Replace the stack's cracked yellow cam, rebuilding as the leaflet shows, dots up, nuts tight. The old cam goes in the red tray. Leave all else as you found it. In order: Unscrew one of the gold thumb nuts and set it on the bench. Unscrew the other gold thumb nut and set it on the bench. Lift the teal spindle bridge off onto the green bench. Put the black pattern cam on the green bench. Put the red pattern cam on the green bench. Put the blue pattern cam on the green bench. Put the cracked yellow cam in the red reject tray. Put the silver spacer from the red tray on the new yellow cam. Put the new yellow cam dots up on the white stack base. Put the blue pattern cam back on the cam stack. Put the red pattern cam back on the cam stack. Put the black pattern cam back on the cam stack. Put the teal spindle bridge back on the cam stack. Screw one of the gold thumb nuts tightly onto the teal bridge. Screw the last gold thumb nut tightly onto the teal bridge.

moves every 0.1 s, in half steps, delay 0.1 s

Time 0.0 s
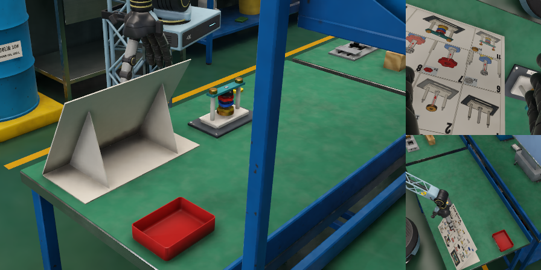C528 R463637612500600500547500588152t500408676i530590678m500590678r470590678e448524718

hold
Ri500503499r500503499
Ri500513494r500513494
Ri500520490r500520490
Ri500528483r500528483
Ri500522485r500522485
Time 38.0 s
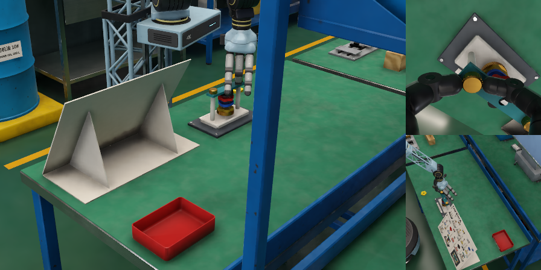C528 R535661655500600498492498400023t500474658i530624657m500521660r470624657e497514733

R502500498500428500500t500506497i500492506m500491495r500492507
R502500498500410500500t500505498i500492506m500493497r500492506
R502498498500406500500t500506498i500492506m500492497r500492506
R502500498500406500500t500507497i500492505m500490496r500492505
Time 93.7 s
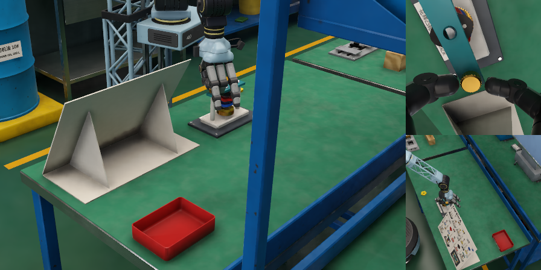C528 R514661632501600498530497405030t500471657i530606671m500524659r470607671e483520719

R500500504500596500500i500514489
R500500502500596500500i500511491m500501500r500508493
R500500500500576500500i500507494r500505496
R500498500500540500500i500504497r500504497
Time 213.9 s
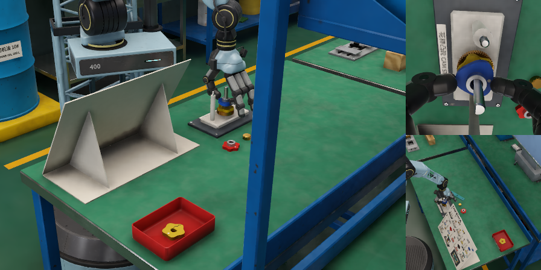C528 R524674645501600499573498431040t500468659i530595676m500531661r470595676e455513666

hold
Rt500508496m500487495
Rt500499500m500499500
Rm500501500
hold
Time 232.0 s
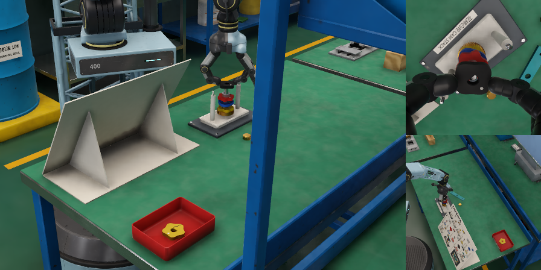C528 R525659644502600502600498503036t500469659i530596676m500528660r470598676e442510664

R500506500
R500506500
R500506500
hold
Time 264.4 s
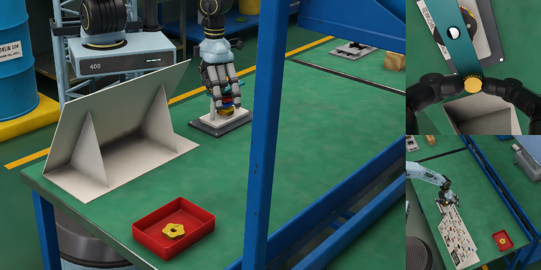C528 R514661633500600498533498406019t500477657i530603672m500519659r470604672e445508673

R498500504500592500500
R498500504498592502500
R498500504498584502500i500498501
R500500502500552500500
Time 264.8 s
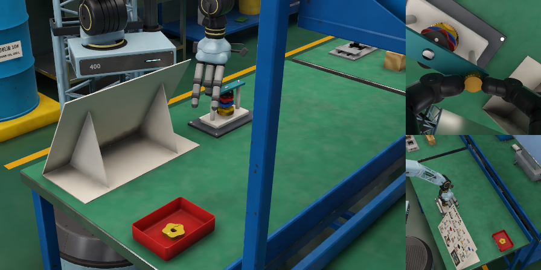C528 R513661633498600498468497405019t500477657i530595675m500520660r470599675e448507676

R498500502500520500500
hold
hold
Rt500505498m500490496r500499500
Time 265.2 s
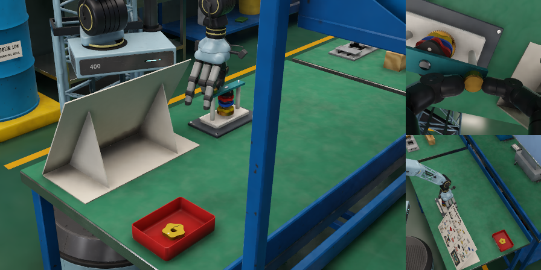C528 R513661633498600498453497412019t500477657i530594676m500520660r470599675e449507677

R498498502500498500500t500502499m500497499r500499500
R500498502500496500500t500499500m500500501r500501500
R500498500500490500500m500500499r500501500
R498498500500460500500t500499500m500500499
R500500498500426498500t500499500m500500499
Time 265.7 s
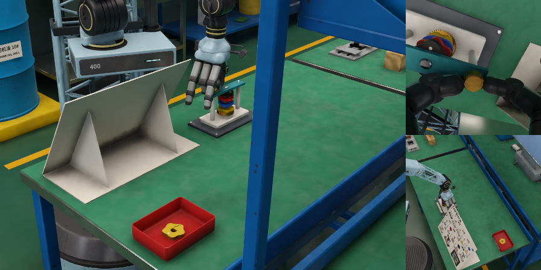C528 R513661633498600498456497410022t500476657i530594676m500521661r470599675e449507677

R500500498500408498500t500496500m500503500
R500500498502406500500m500503499
R500500498502406500500
R502500498502406500500t500499500i500504498m500502500r500503498
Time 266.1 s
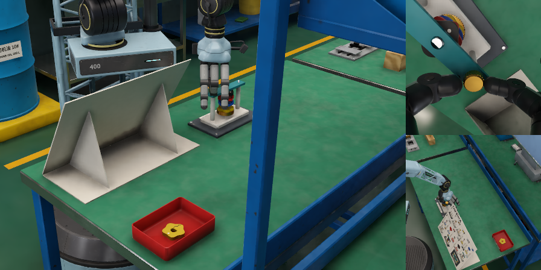C528 R513661633500600498513498401027t500474657i530594676m500524660r470599675e446507675

R502500498500406500500i500515492r500513492
R502500500500408500500t500500501i500517491r500515491e481504473
R502500500500408500500i500521487r500516489
R500500498502408500500i500516488r500513490
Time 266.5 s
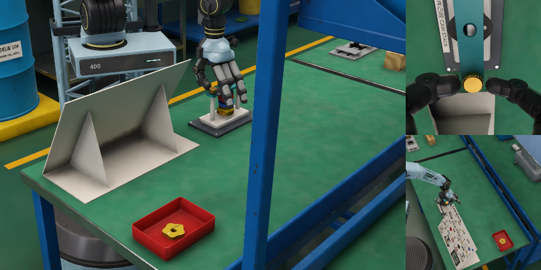C528 R514661633501600498572498430030t500473657i530606670m500525660r470609669e443508671

R502500500502406500500i500512491r500510491
R502502500502404500500r500507494
R502502500502412500500i500503497
R502500500500446500500i500501499r500502498
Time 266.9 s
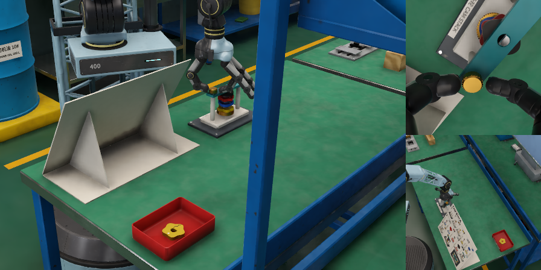C528 R514661633502600500600498491030t500473658i530624658m500525660r470622659e439509665

R500500500500480500500r500501499
hold
hold
hold
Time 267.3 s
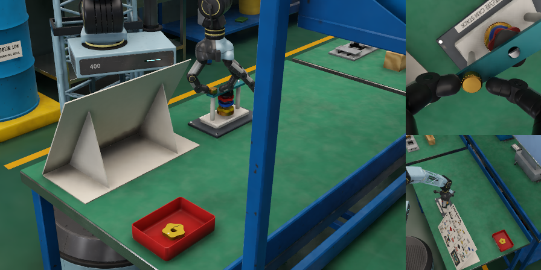C528 R514661633502600501599498515030t500473658i530625657m500525660r470624657e437510662

hold
Rt500504500m500496500
R500500500500502500500t500505500m500495500
Rm500495500
R500498502500502500500t500499500m500495500
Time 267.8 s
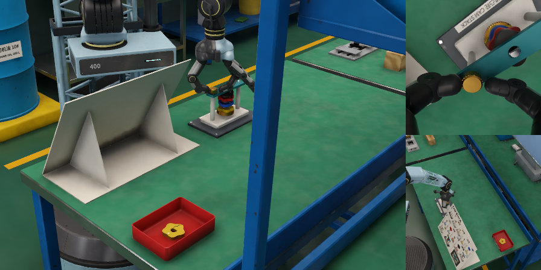C528 R514661633502600501599498514025t500475658i530625657m500523660r470624657e437510662

R500498502500502500500t500501499i500499501m500497499r500499501
R500500500500508500500t500505497i500493506m500493496r500495504
R498500500500540500500t500509495m500488493r500493506
R498500500500576500500i500492506r500492506
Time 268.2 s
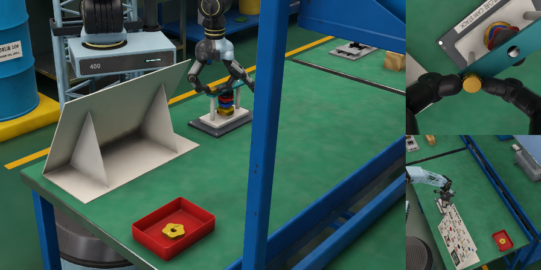C528 R514661633502600501599498512021t500475658i530623658m500520660r470623658e438510663

R498498500498594500500t500509496i500492506m500487494r500492506
R498498500498596500500i500492506r500492506
R498498500498594500500i500492505r500492505
R498498502500594500500i500492505r500492505
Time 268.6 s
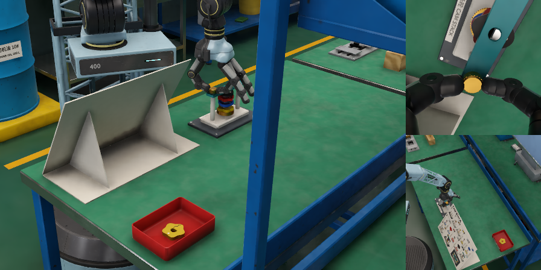C528 R514662633501600499589498454019t500477657i530613666m500519659r470614665e441509668

R498498502500592500500i500492505r500492505
R498498502498592500500i500492505r500492504
R498498502498594500500i500492505r500492504
R498498502498594500500i500494503r500493504
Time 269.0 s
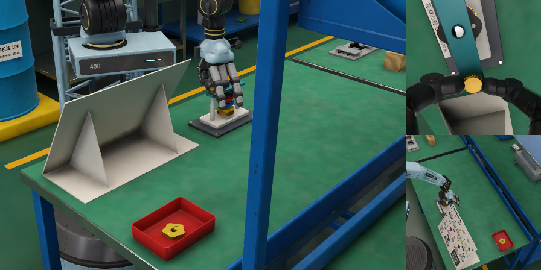C528 R514662633500600498541498409019t500477657i530604672m500520659r470604671e445508673

R498498502500594500500e511500514
R498498504500592500500m500486493r500495503
R498498504498584500500i500498501
R498498504498552502500
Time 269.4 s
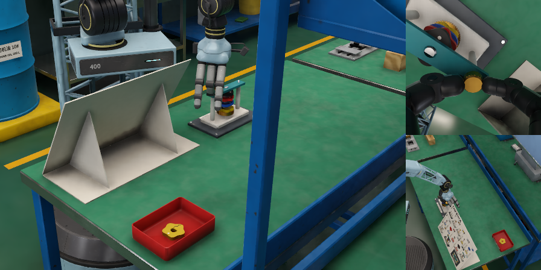C528 R513662633499600498476498403019t500477657i530597675m500520660r470597675e448507676

R498498502500520500500
hold
hold
Rt500505498i500499500m500490496
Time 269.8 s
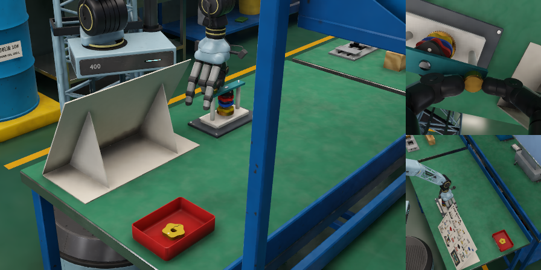C528 R513661633498600498453498412019t500478657i530596676m500520660r470595676e449507678

R498498502500496500500t500501500i500499500m500497499
Rt500499500i500501500m500499500
R498498502500490500500i500501500m500500499
R500498500500460500500t500499499m500500499
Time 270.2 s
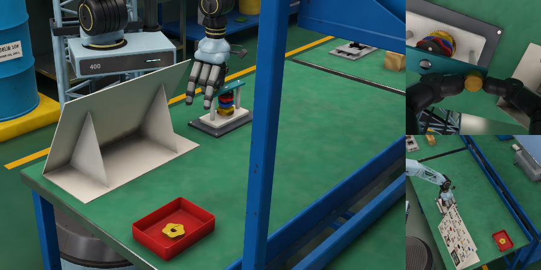C528 R513661633498600498454498411021t500477658i530595676m500521660r470595676e449507678

R500498500500428500500t500499499m500500499
R500500498500412500500t500496499m500502499
R500500498500410500500t500496500m500503499
R502500498500410500500t500497500m500503499
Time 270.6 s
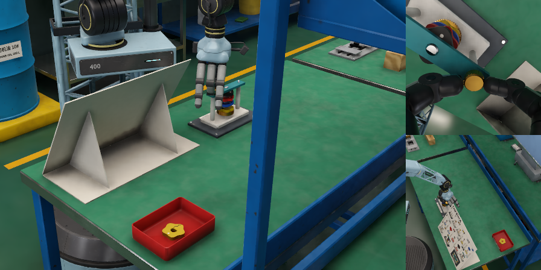C528 R513661633499600498494498400024t500475657i530596676m500523660r470595676e447507676

R502500498502410500500i500507496m500502500r500507497
R500500498502408500500t500500501i500516491r500517491
R500500498502406500500t500500501i500521487m500500501r500520488e479504473
R502500500500406500500t500500501i500519487r500519487
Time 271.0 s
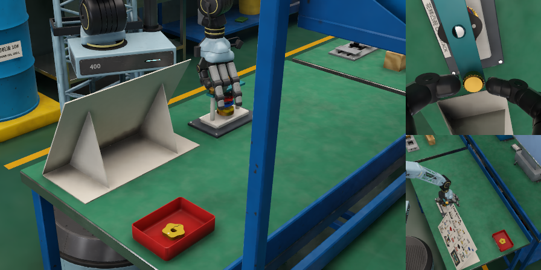C528 R514661633501600498556498417030t500472657i530603673m500525659r470602673e444508673

R502502498500406500500r500514489
R502502500502406500500i500508493r500510492
R502500500502406500500
R502500500502408500500
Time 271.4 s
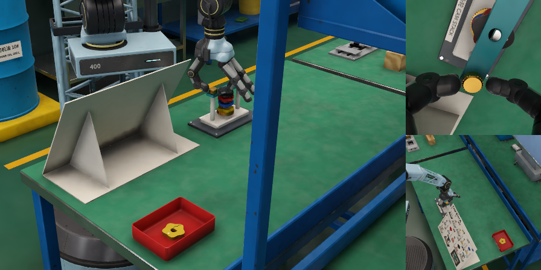C528 R514661633502600499596498471030t500472658i530621660m500525660r470622659e440509667

R500500500500438500500r500501499
R500500500i500501499
hold
hold
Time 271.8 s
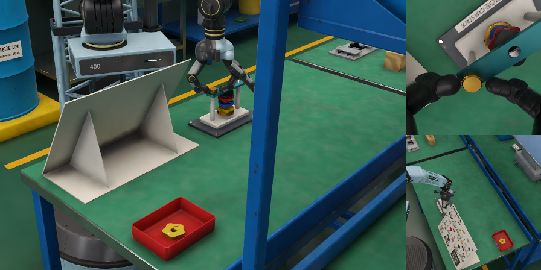C528 R514661633502600500599498515030t500472658i530624657m500525660r470624657e438510663

Rt500502500m500499500
R498502498t500505500m500495500
hold
R500500500500502500500t500499500m500495500
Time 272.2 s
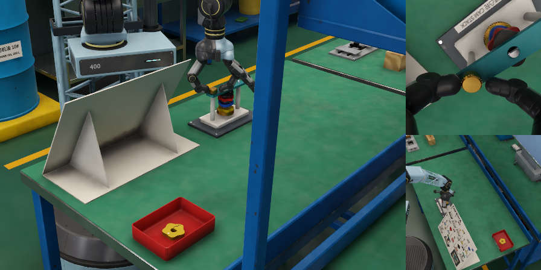C528 R514661633502600500599498514027t500474658i530625657m500524660r470624657e438510663

Rt500499499m500499499
R500500500500508500500t500503498i500496503m500495497r500496503
R498500498500540500500t500507496i500493506m500490494r500493506
R498500500500576500500t500509496i500492506m500488494r500492506
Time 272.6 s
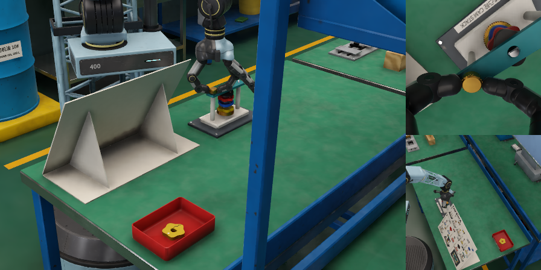C528 R514661633502600500599498512023t500474658i530624658m500520659r470623658e438510663

R498498500500594500500t500507497i500492506r500492506
R498498500500596500500t500508497i500492506m500487494r500492506
R498498500498594500500i500492505m500487495r500492505e513494523
R498498502498592500500t500508497i500492505r500492505
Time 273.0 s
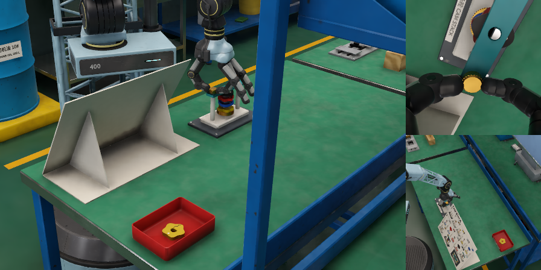C528 R514662632501600500589499454019t500476657i530614665m500519658r470614665e442509668

R496498502498592500500i500492505r500492505
R498500502500594500500i500492505m500487494r500492505
R498500502500594500500i500492504r500492504
R498500502498594500500i500492504r500492504
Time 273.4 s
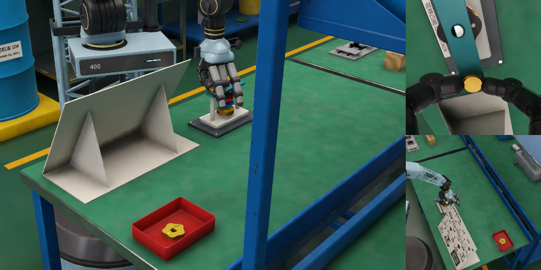C528 R514662633500600498541498409019t500477657i530604671m500519659r470604671e445508673

R498500502498592500500i500493504r500493504
R498500502498592500500
R498500502500584500500
R498498502500554500500
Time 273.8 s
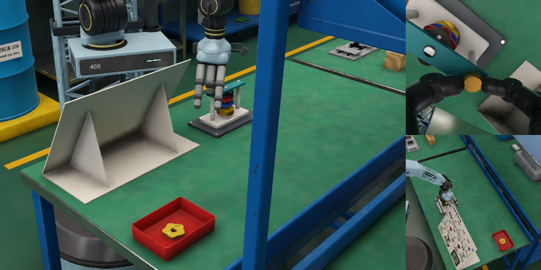C528 R513662633499600498476498403019t500477657i530596676m500519659r470596676e448507677

hold
hold
hold
Rt500504498m500493497
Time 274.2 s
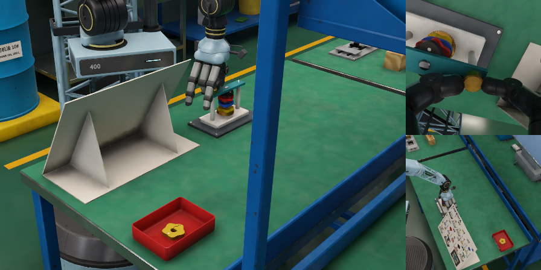C528 R513662633498600498453498412019t500477657i530595676m500519660r470595677e449507678

Rt500499500m500499500
R498498502500496500500m500501500
R498498500500490500500t500499500
R500498500500460500500t500499500
R500498498500430500500t500498500m500501499
R500500498500412500500t500495500m500504499
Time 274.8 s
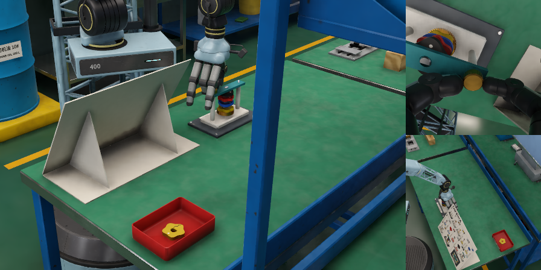C528 R513661633498600498464498407023t500475657i530595676m500521660r470595677e448507678

R502500498500410500500t500497500
R502500498500410500500i500502499r500502499
R502500498502410500500i500515491r500516491e481502475
R500500498502408500500i500517491m500501501r500517491
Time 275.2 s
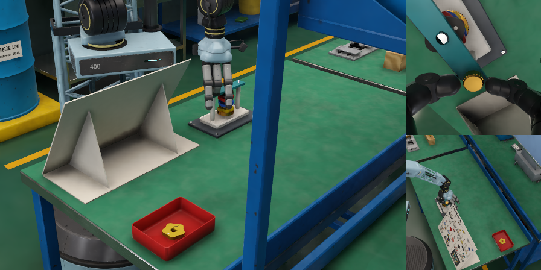C528 R514661633500600497526498403029t500472657i530595676m500525659r470595677e446507675

R500502498502406500500i500516490r500516490
R502502500502406500500i500515489r500515489
R502500500502406500500i500512490r500512491
R502500498500406500500i500510492r500510492
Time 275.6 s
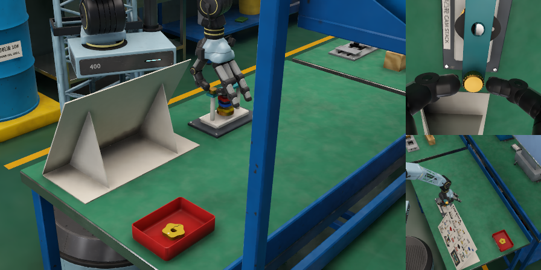C528 R514661633501600499580498440031t500472657i530614665m500526660r470614665e442508669

R502500500500406500500
R502502502502408500500
R500500500502438500500i500501499
Rr500501499
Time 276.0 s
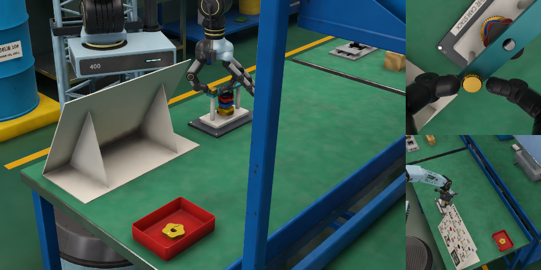C528 R514661633501600500600499504031t500472657i530624657m500526660r470624658e439510664

hold
hold
R500502500t500501501m500498500
Rt500505501m500495500
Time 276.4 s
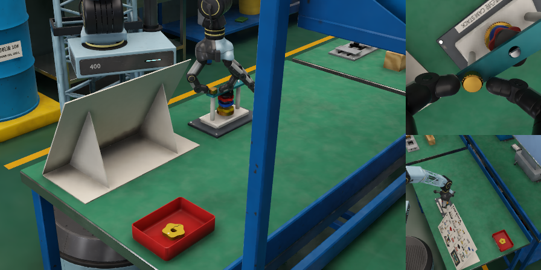C528 R514661633501600501599498515031t500472657i530624657m500526660r470625657e438510663

R502500500500502500500m500495500
Rm500495500
R500500500500502500500t500499499m500499499
R500500500500508500500t500502498i500497503m500495498r500497503
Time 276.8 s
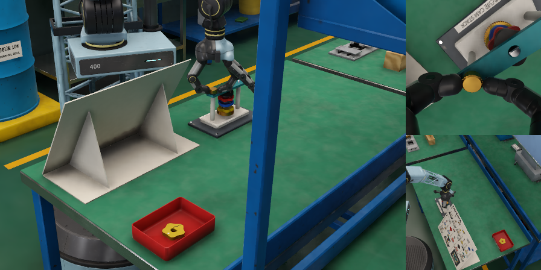C528 R514662632501600501599498514023t500475659i530624657m500521660r470625657e438510663

R500500500500540500500t500506496i500494505m500490495r500493506
R498500500500574500500t500508496i500493506m500487494r500493506
R498498500498594500500i500492506m500489494r500492506
R498498502498596500500t500509497i500492506m500487494r500492506
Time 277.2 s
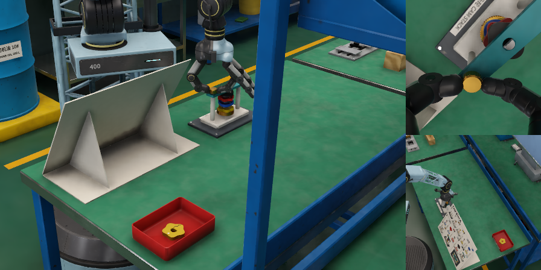C528 R514662632502600501599499487020t500476657i530620661m500519659r470619662e440509665

R498498502498594500500i500492506r500492506e513494523
R498498502498594500500i500492505r500492505
R498498502498594500500i500492505r500492505
R498498502498594500500i500492505r500492505
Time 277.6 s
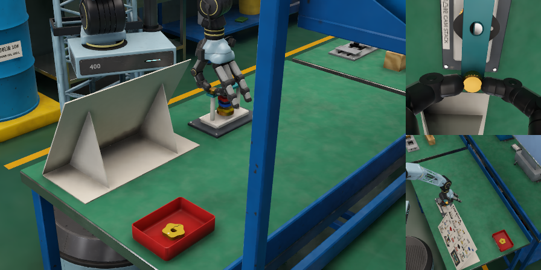C528 R514662632501600499569498427019t500477657i530610668m500519659r470610668e443508670

R498498502500592500500i500492505m500486493r500492505
R500498502500592500500i500492504r500493504
R500500502498594500500
R500498504498594500500i500495502
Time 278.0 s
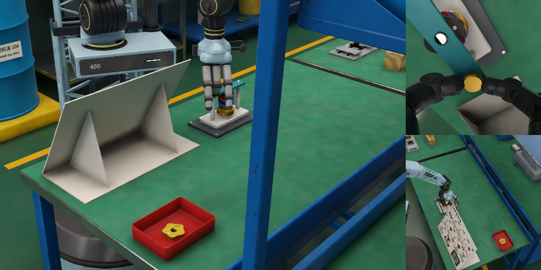C528 R513662633500600498509498400019t500477658i530601674m500519660r470601674e447508675

R500498504498584500500i500496502
R500498502500552500500
hold
hold
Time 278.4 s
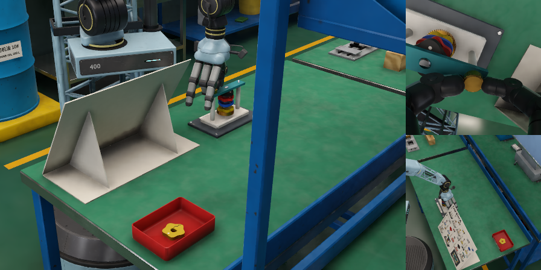C528 R513662633499600498455498411019t500477658i530595676m500519660r470599675e449507678

Rr500499500
Rt500504498m500493497
Rt500499500m500499500r500501500
R500498500500498500500m500501500r500501500
R500498500500490500500t500499500
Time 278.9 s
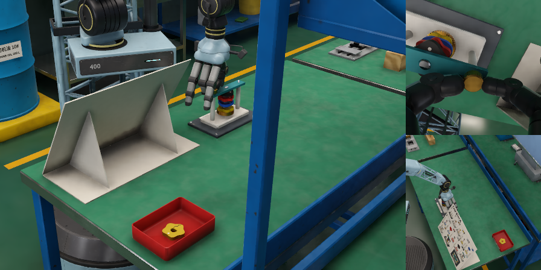C528 R513662633498600498454498411020t500477658i530594676m500520660r470598675e449507678

R500498500500460500500t500499500
R500498498500428500500t500498500m500501499
R500500498500410500500t500495500m500503499
R500500498500406500500m500504499
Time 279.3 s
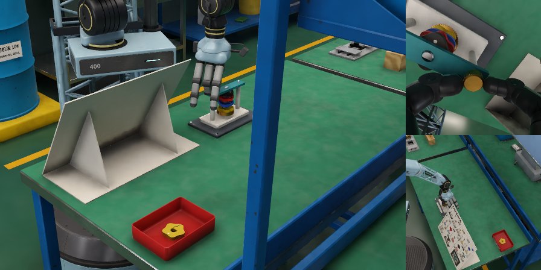C528 R513661633499600498479498402023t500475658i530594676m500522660r470599675e448507677

R500500498500406500500t500497500m500502500
R502500498502406500500t500499500i500514493m500501500r500511493
R502500498502408500500i500517491r500514491e481504473
R502500498502408500500t500501500i500517490r500515490
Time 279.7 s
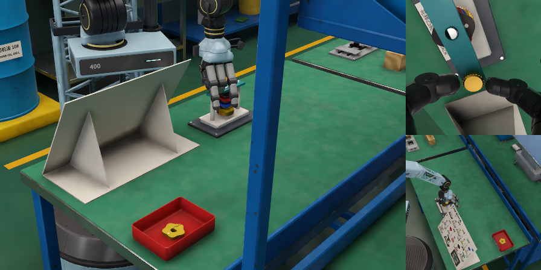C528 R514661633501600498545498411030t500472658i530597675m500525660r470601674e445508674

R500502500500406500500i500515490r500515489
R502502500500406500500i500513490r500512491
R502500500502406500500i500510492r500509493
R502500500502406500500
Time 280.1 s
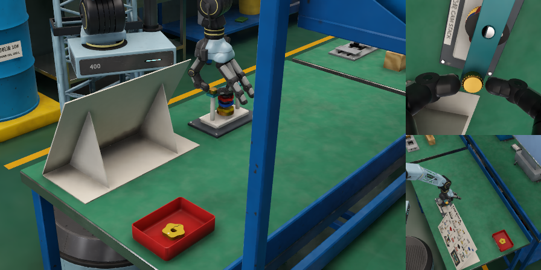C528 R514662633502600499591498458029t500472658i530619662m500525660r470620661e441509668

R502502500502412500500i500505496
R502500502500446500500
R500500500500480500500
hold
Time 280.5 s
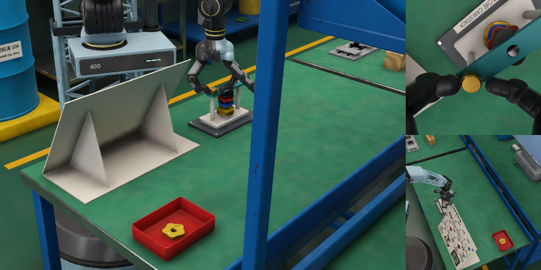C528 R515662632502600501599498514029t500472658i530623658m500525660r470624657e438510663

Ri500502498
Rt500502500m500499500
Rt500505500m500496500
R500498500500502500500i500502498
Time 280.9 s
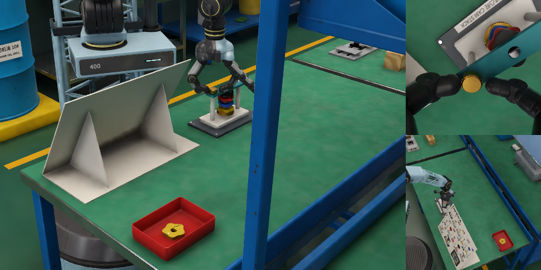C528 R515662633502600501599498515028t500473658i530623659m500525660r470624657e438510663

Rt500499500m500496500
R500498500500502500500t500499500m500500501
R500500500500502500500t500502499i500501499m500497499r500499501
R500500500500512500500t500506497i500498502m500492496r500496504
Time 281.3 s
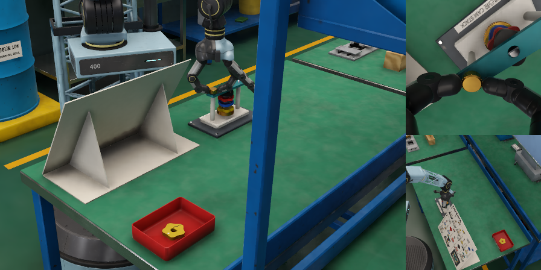C528 R514661633502600501599498514024t500474658i530622659m500521660r470624657e438510663

R498500500500544500500t500509495i500494505m500487493r500492507
R498500500500578500500t500508496i500492506r500491507
R498498500498594500500t500509497i500491506m500488495r500492506
R498498500498594500500i500494504r500492506e513494525
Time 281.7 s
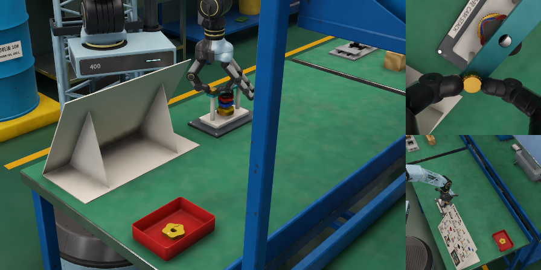C528 R514662632502600500597498476019t500476657i530613667m500519658r470616665e440509666

R496498500498594500500i500498501r500492505
R496498500500594500500m500487494r500492505
R498498502500594500500i500503498
R498500502500592500500r500493504
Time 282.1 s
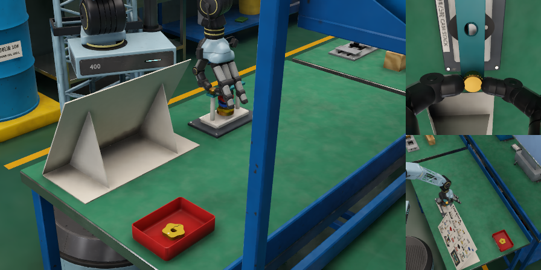C528 R514661633501600499561498421019t500477657i530603673m500519659r470606671e443508671

R498500502498592500500
R498500502498594502500
R498500502498594500500r500496502
R498500504500594500500
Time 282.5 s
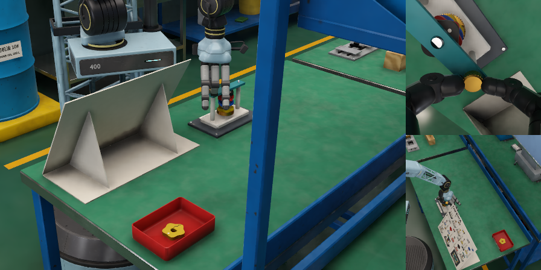C528 R513662633499600498498498400019t500477657i530604673m500519659r470601674e447508675

R498498504500582500500
R498500502500548500500
R498500502498516500500m500486493r500498501
hold
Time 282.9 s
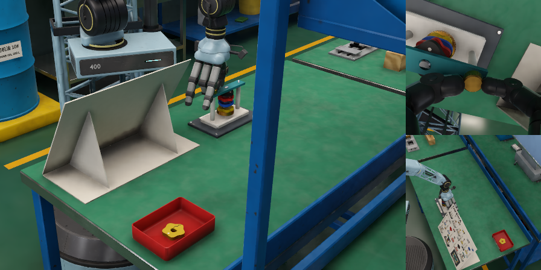C528 R513662633498600498453498412019t500477657i530604673m500519659r470598675e449507678

hold
R498498502t500505498i500502498m500491496
R498498502500496500500t500501499i500501500m500497499r500501500
Rt500499500m500501500
R498498502500490500500i500502499
